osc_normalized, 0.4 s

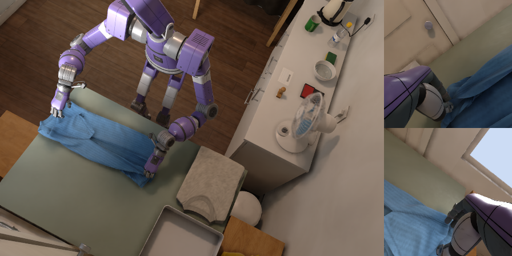R 498 -276 944, 0 0 -100, 100 -1 0, 45, tips 15 17 124, 21 77 125, 4 77 125, -13 78 122. L 554 225 835, 21 0 -98, -98 1 -21, 0, tips 15 -45 121, 16 -59 125, 3 -55 125, -12 -52 122. Base. Camera 957 378 2426, -42 -3 -91, -42 89 16

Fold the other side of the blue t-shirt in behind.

[0.000, 0.000, 0.000, 0.000, 0.000, 0.000, 0.07, 0.000, 0.000, 0.000, 0.000, 0.000, 0.000, 0.000, 0.000, 0.000, 0.000, 0.000, 0.000, 0.026, -0.011, -0.031, 0.000, 0.138, 0.001, 1.00, 0.000, 0.000, 0.000, 0.000, 0.000, 0.000, 0.000, 0.000, 0.000, 0.000, 0.000, 0.000, 0.000, 0.000, 0.000]
